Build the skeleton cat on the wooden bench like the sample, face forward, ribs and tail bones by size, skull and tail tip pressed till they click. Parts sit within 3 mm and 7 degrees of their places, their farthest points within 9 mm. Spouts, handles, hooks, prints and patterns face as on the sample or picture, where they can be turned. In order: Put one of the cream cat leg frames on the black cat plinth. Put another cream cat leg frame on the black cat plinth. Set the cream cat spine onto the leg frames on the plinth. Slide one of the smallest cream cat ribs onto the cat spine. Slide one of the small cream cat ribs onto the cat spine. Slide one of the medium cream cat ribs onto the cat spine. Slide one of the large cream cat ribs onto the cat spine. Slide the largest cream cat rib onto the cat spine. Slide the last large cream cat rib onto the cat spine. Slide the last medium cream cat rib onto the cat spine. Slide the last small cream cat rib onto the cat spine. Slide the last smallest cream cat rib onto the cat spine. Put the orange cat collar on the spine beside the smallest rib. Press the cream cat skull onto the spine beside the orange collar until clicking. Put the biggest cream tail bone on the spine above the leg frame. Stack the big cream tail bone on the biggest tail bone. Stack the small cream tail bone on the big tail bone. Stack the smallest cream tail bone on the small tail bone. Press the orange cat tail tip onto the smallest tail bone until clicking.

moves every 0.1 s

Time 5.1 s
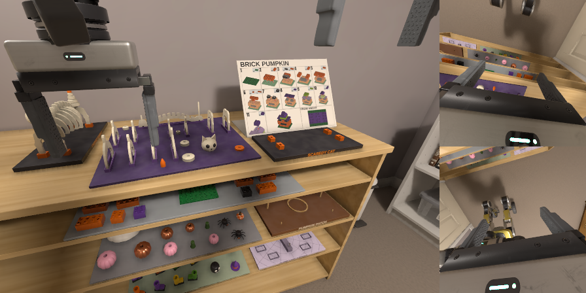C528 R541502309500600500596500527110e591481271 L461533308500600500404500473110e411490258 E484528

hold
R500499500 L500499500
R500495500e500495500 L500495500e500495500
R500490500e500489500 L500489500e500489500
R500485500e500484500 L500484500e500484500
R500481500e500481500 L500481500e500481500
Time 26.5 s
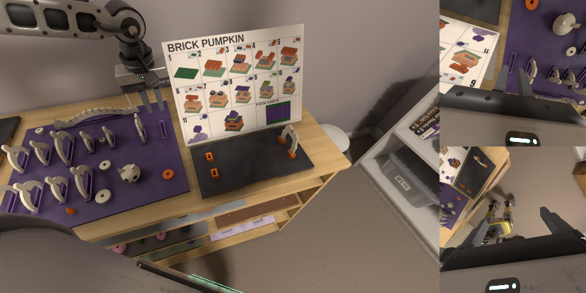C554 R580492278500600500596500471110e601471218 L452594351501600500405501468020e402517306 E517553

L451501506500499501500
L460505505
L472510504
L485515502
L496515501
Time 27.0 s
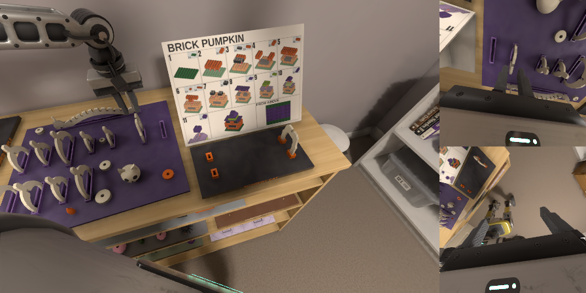C554 R580492278500600500596500471110e601471218 L436599353500600500405500468020e394521299 E517553

L500511500
L501506500
hold
L500500500
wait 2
L500508500
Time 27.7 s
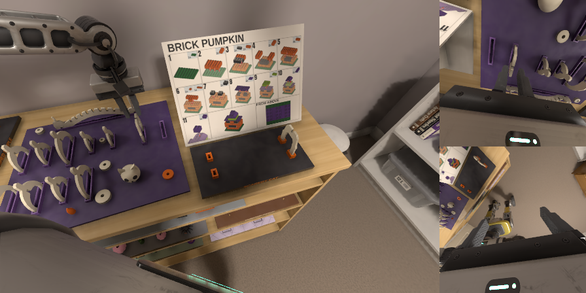C554 R580492278500600500596500471110e601471218 L436601353500600500405500468020e394521300 E517553

L500516500
L500519500
L500518500
L500511500
hold
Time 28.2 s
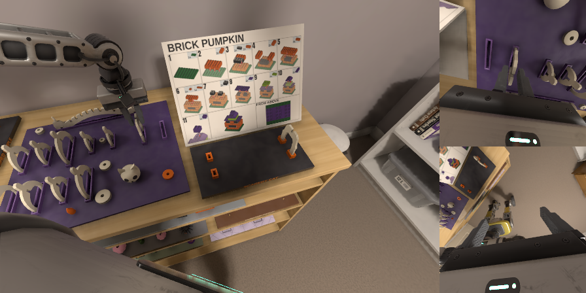C554 R580492278500600500596500471110e601471218 L436609353500600500405500468020e396524302 E517553

L500500500
L500500500500500500480
hold
hold
hold
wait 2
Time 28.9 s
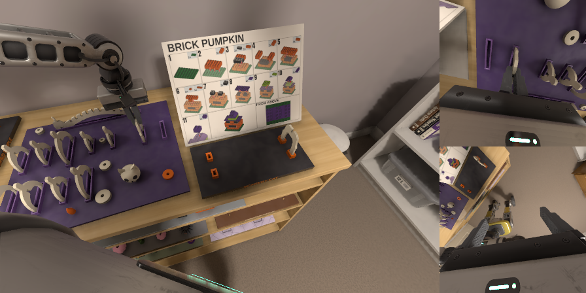C554 R580492278500600500596500471110e601471218 L436609353500600500405500468005e396524302 E517553

L500492500
L501484499
L508481496
L518481491
L530486484
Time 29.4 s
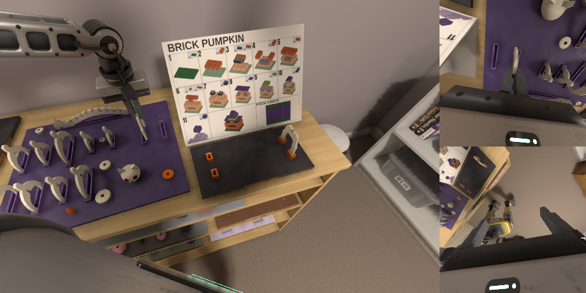C554 R580492278500600500596500471110e601471218 L442601350500600500405500467005e395522301 E517553

L540492479500501500500
L544495477
L545495476500501500500
L545494475e522491516
L545495475499501499500e526490517
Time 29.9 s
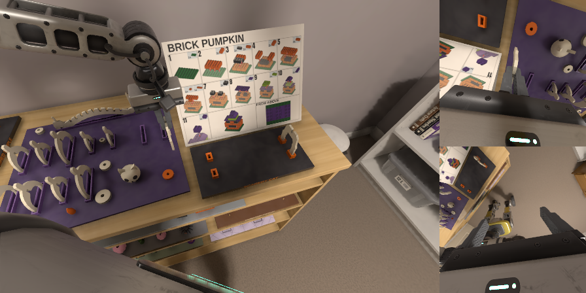C554 R580492278500600500596500471110e601471218 L466598337500600501405500469005e403519308 E517553

L545495476499502499500
L546494476
L544495477500501500500
L541496479
L531503483
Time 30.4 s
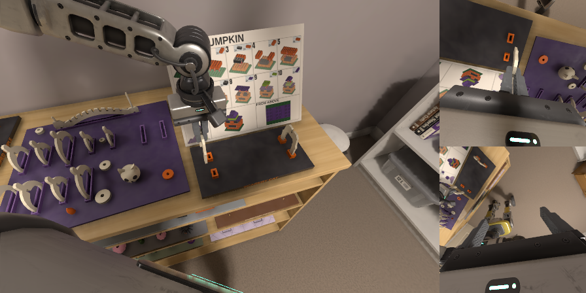C554 R580492278500600500596500471110e601471218 L490595325500600500404500471005e421516317 E517553

L521510488
L511514495
L503514499e505503502
L500510500
L500504500
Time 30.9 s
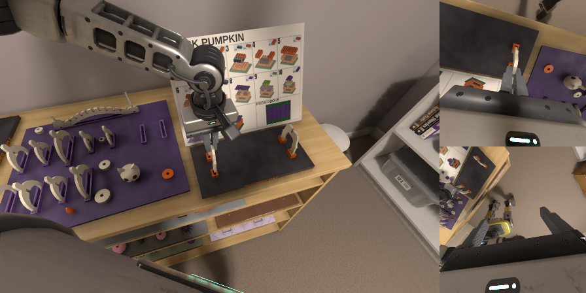C554 R580491278500600500596500471110e601471218 L494601322500600500404500471005e428517319 E517553

L499502500500501500500
hold
hold
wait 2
L500503501
L500507501
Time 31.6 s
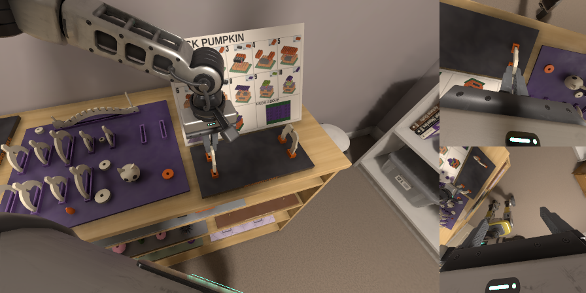C554 R580491278500600500596500471110e601471218 L494602323500600500404500472005e428518319 E517553

L500509500
L500509499
L500509500
L499513500
L499513500
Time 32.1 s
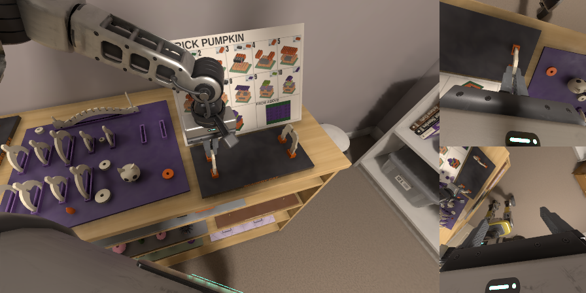C554 R580491278500600500596500471110e601471219 L494607323500600500404500472005e429520320 E517553

L499510500
L499505500
L499502500
L499501500
hold
hold
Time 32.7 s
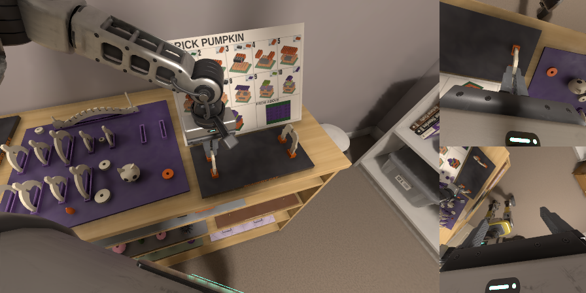C554 R580491278500600500596500471110e601471219 L494607323500600500404500472005e429521320 E517553

L499501500499500500510
L499501500499500500509
L500501500
hold
L501495500
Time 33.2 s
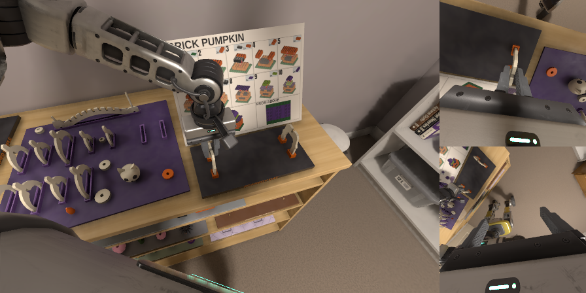C554 R580491278500600500596500471110e601471218 L494607322500600499404500472014e429521320 E517553

L500488500
L495483503500498500500
L486481507500494500500
L475484512500490500506
L465491517500486500500
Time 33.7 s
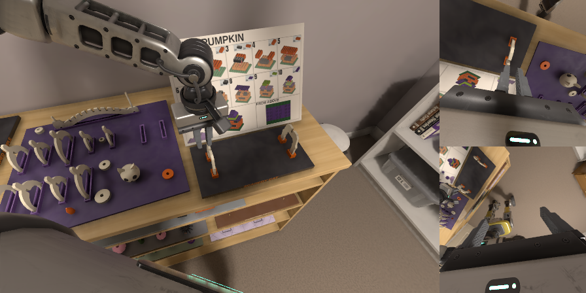C554 R580491278500600500596500471110e601471218 L488599326500600500407500464021e421517317 E517553

L460496519500483500500e467498485
L459497519500483500500e468498483
L461497518500483500500e471501483
L462497518500482501500e473503483
L463496518500482501500e478501484
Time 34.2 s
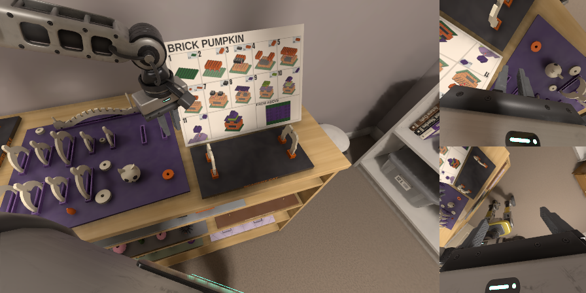C554 R580492278500600500596500471110e601471218 L466597336501600500424500435020e404518308 E517553

L464497517500483501500
L465497517500483500500
L466497517500482500500
L466497516500482501500
L466497516500483501500
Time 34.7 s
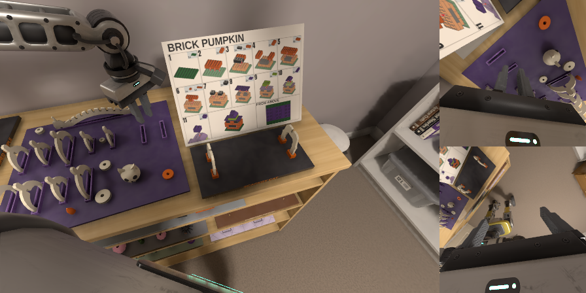C554 R580491278500600500596500471110e601471218 L446595345500600500450500414020e394520300 E517553

L466497517501483500500
L465498517501483500500
L465498516500483501500e494500493
L466497516500482501500e496498495
L465496517500482500500
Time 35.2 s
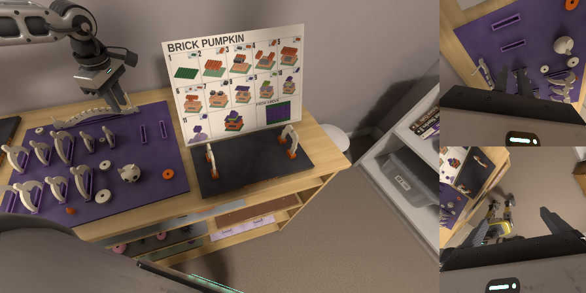C554 R580492278500600500596500471110e601471218 L427594354500600500481500402020e390521295 E517553

L464497517500483500500
L463497518500483500500
L462497519500483500500
L461497519500483501500
L460497519500483501500
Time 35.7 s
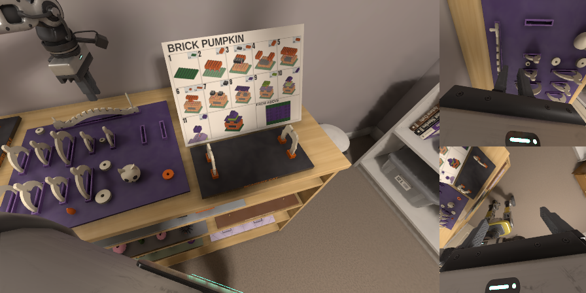C554 R580492278500600500596500471110e601471218 L406592364500600500514500401020e390522296 E517553

L464500517500485500500
L472507513500489500500
L483512509501493501500
L493515504
L498512501
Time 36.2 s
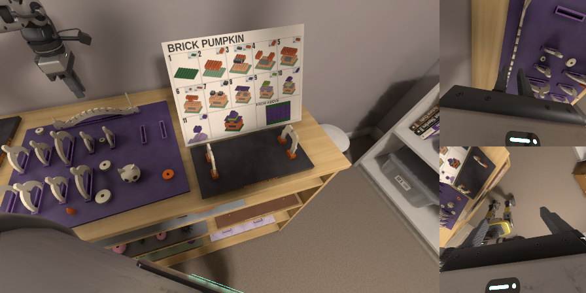C554 R580492278500600500596500471110e601471218 L394596370500600500532500405020e394525300 E517553

L500508500500500500500
hold
L500501500
hold
hold
L500507500
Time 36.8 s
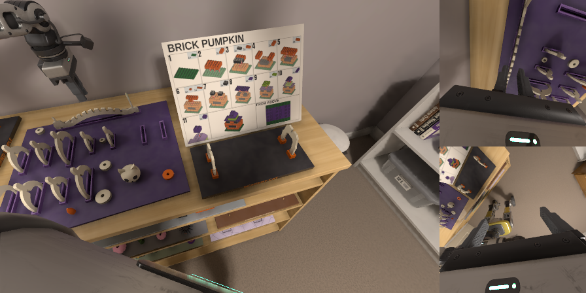C554 R580492278500600500596500471110e601471218 L393599370500600500532500405020e394525300 E517553

L501515499
L501519499e504503503
L500521500
L500521501
L500522500
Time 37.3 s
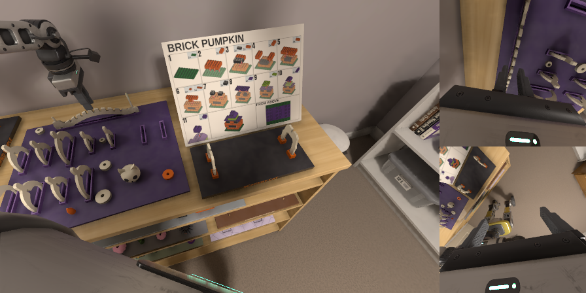C554 R580492278500600500596500471110e601471218 L393609370500600500532500405020e396528302 E517553

L500520500
L500517500
L500509500
L500503500
hold
L500500500500500500480
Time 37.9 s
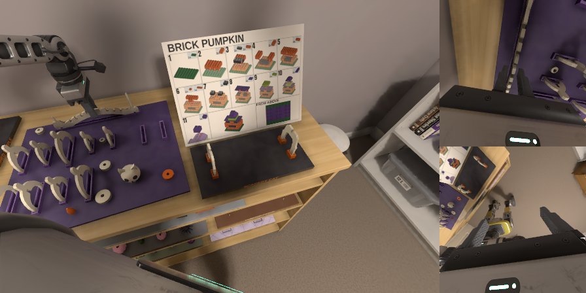C554 R580492278500600500596500471110e601471218 L394616370500600500532500405020e398532304 E517553

hold
hold
hold
hold
hold
L500491500
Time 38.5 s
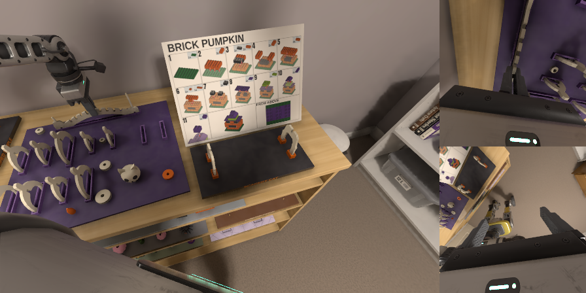C554 R580492278500600500596500471110e601471218 L394616370500600500532500405005e398532304 E517553

L500480500
L501467500
L502456499
L506449497
L510448495
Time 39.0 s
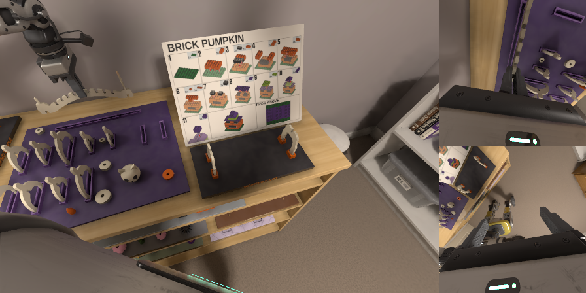C554 R580492278500600500596500471110e601471218 L395593369500600501532500405005e393524299 E517553

L516449492
L524453489e494483491
L534464485499501500500
L542477481
L547490479
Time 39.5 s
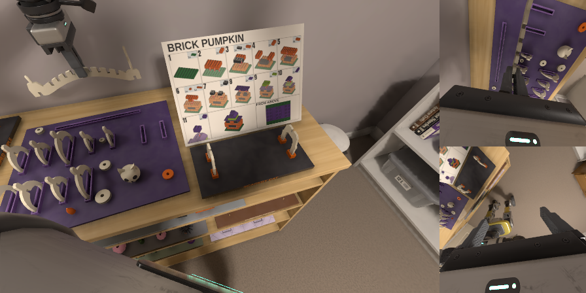C554 R580492278500600500596500471110e601471218 L413574361500600500532500405005e389517293 E517553

L549499478
L551503478
L551504477500501499500e506494506
L551503477e509492509
L551503477e512492512
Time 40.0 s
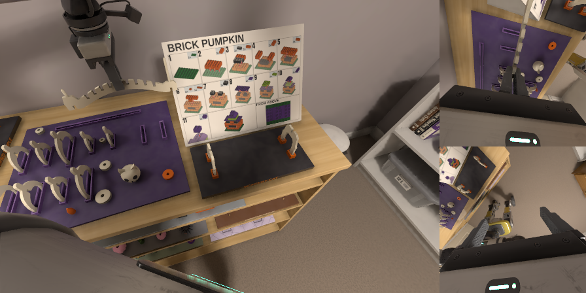C554 R580492278500600500596500471110e601471218 L441575349500600501531501405005e391515295 E517553

L551503478e516491515
L551503479e521490518
L551503480499501500500e525490520
L552503481e530490522
L553503484e534490522
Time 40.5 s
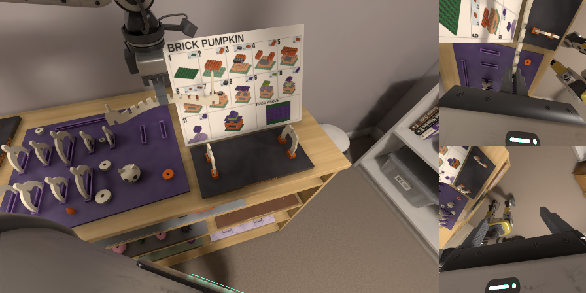C554 R580492278500600500596500471110e601471218 L470577338499600500530500405005e404509306 E517553

L553503486e539491522
L554503489e544493521
L554503492e546493518
L554503494500501499500
L555502495
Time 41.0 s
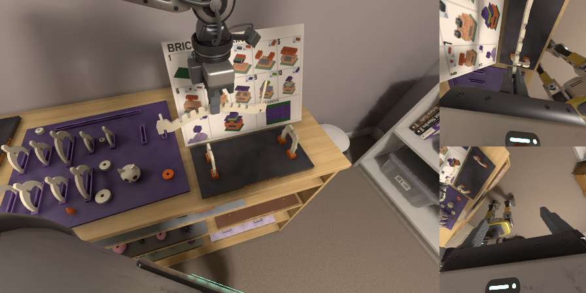C554 R580492278500600500596500471110e601471218 L499578333500600500529500404005e429505317 E517553

L555504496
L553507497
L542515497
L529523498
L514524500
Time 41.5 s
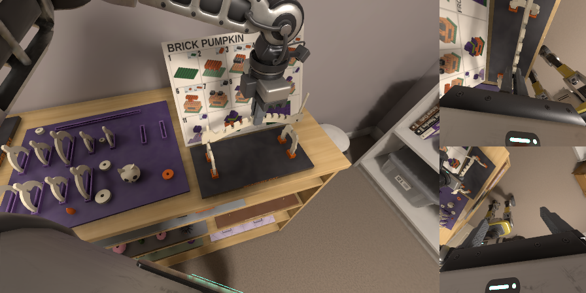C554 R580492278500600500596500471110e601471218 L522586331500600500529500404005e453510320 E517553

L504519501
L500512500
L500506500
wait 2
L499500500
hold
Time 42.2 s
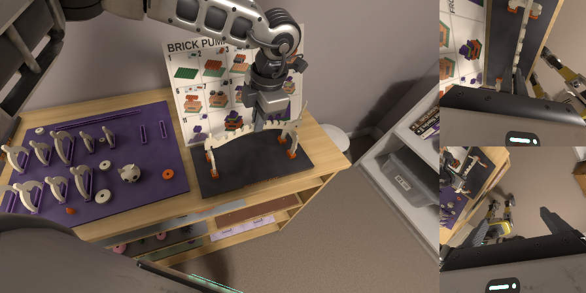C554 R580492278500600500596500471110e601471218 L523591331500600500529500404005e455513321 E517553

hold
hold
L499503500
L499507500500501500500
L499509499
L500509500
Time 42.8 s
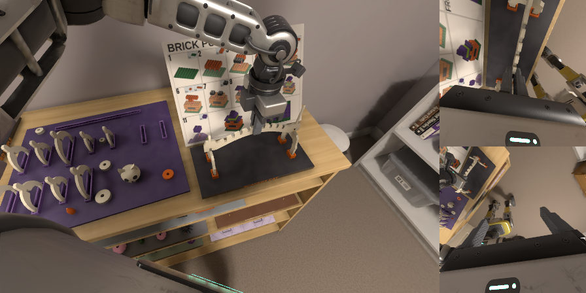C554 R580492278500600500596500471110e601471218 L522594331500600500528500404005e455515321 E517553

L501509500
L501511500
L500511501
L500512501
L500514500
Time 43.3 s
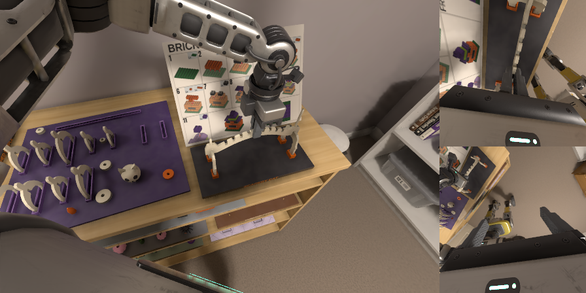C553 R580492278500600500596500471110e601471219 L522598331500600500528500404005e456517322 E517553

L500514500
L502504501
L502501501
hold
hold
hold
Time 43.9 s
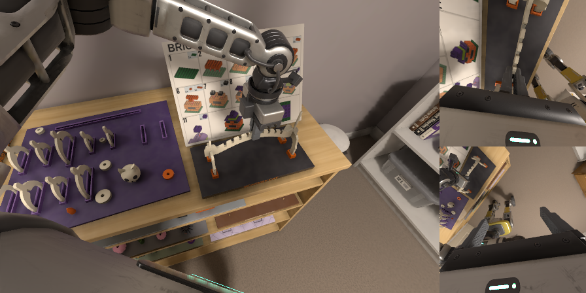C554 R580492278500600500596500471110e601471218 L522599331500600500528500404005e456518322 E517553

L503501501
L504501501
hold
L504501501501500499500
hold
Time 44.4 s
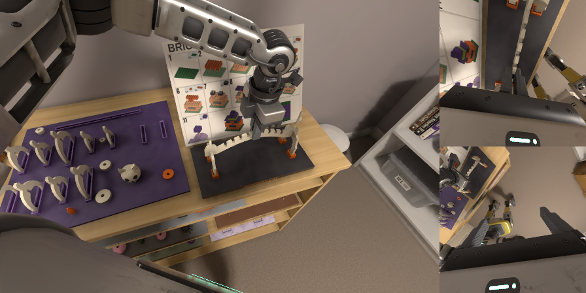C554 R580492278500600500596500471110e601471218 L523599331499600500528500404005e457518322 E517553

hold
L504501502
L504500502
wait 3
L504502501
L504504501e501497499
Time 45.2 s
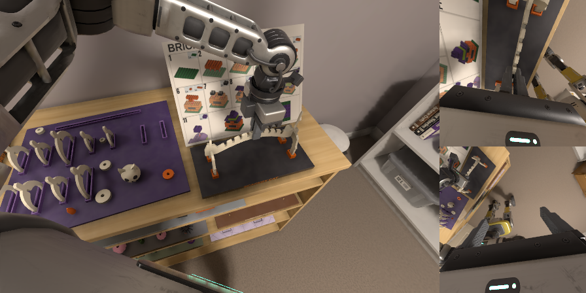C554 R580492278500600500596500471110e601471219 L523599331499600500528500404005e457518322 E517553

L504505501e501500500
L504506502e501502500
L504505502
L504503502
hold
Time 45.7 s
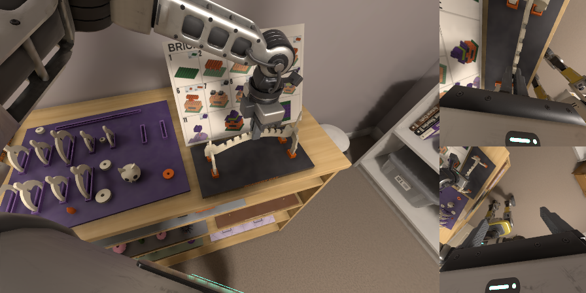C553 R580491278500600500596500471110e601471219 L522599331499600500528500404005e457517321 E517553

hold
hold
L504502501500500499510
L503501501500500499509
hold
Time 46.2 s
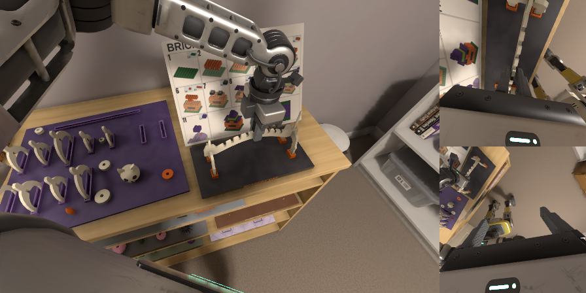C554 R580491278500600500596500471110e601471218 L523599331500600500528500404014e457517321 E517553

hold
hold
hold
hold
L500492500
L498484500
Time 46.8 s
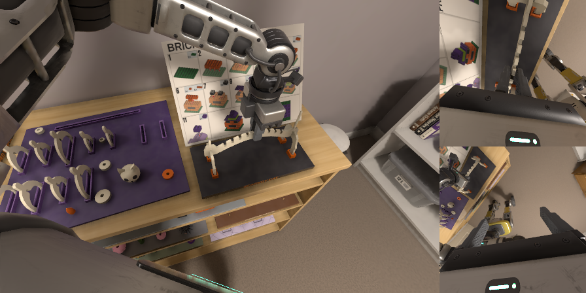C554 R580491278500600500596500471110e601471218 L523597331500600500528500404014e457516321 E517553

L491482501
L480485502500500501514
L466492503
L455498504500499501500
L450502504499499502500
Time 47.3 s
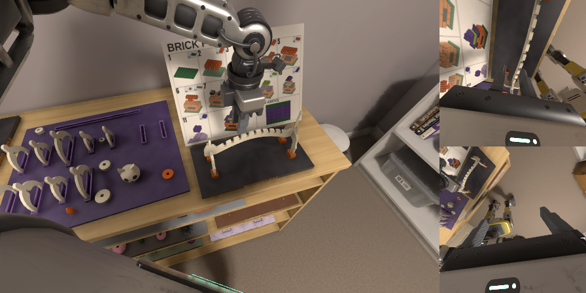C554 R580491278500600500596500471110e601471218 L509591332499600500529500404028e443511321 E517553

L449502504
L448503504499500503500
L448503504e460497488
L448502505499499503500
L448502505499499503500
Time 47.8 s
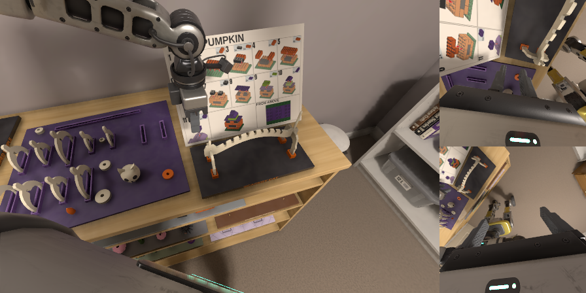C554 R580491278500600500596500471110e601471218 L480593335495600499530500405028e419511315 E517553

L447503504499499503500
L448502504e460513479
L448502505499500503500e462514477
L448503504499500503500e465515475
L448502504500499503500e467516473
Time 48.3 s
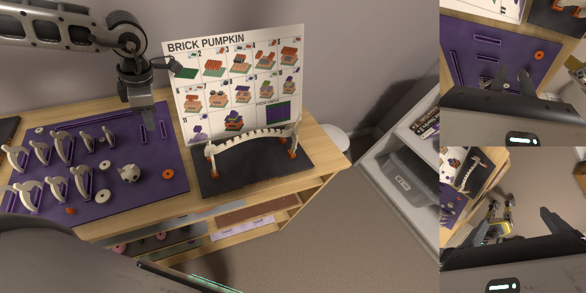C554 R580492278500600500596500471110e601471218 L451594337491600497530500405028e398517303 E517553

L448502504500499503500
L447502505499499503500
L448502505
L448502505499500502500
L448502505499500503500
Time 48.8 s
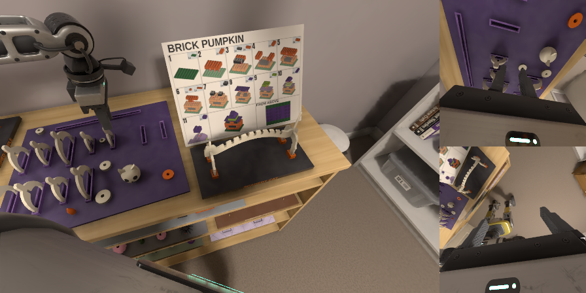C554 R580492278500600500596500471110e601471218 L422596339487599495532499405028e384524288 E517553

L449502505500499503500
L452503504500499502500
L462508502500500502500
L474514502
L487516502
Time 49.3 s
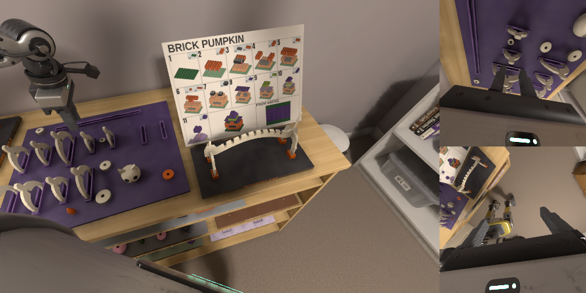C554 R580492278500600500596500471110e601471218 L399599341484599495532500405028e380528280 E517553

L496515501
L500510500
L501505500
hold
hold
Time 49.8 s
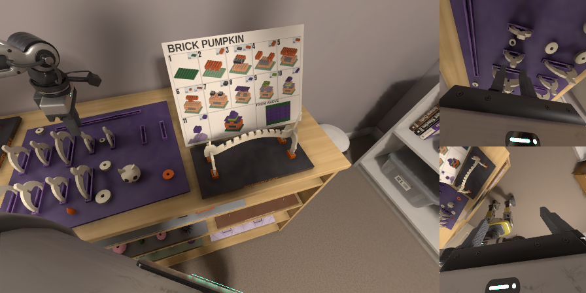C554 R580492278500600500596500471110e601471218 L398604341484599495532500405028e380528281 E517553

hold
L500507500
L500513500
L500516500
L500515500
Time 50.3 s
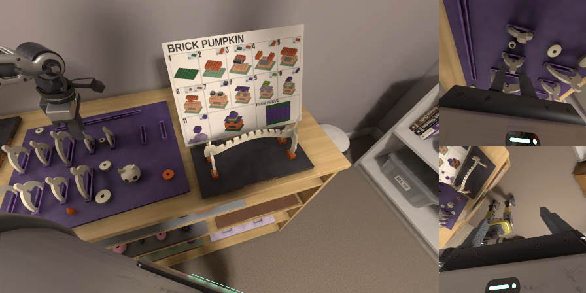C554 R580492278500600500596500471110e601471218 L398610341484599495532500405028e381528282 E517553

L501509500
L500503500
hold
L500500500500500500472
hold
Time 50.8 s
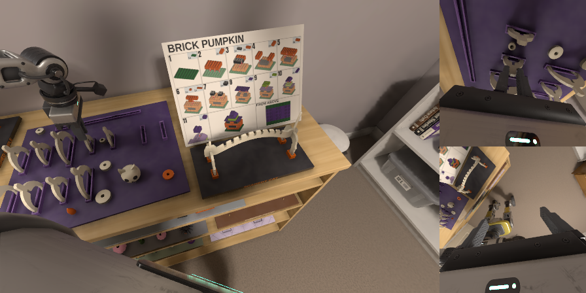C554 R580492278500600500596500471110e601471218 L398611341484599495532500405013e381529283 E517553

hold
hold
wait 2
L500491500
L501482500
L507471499
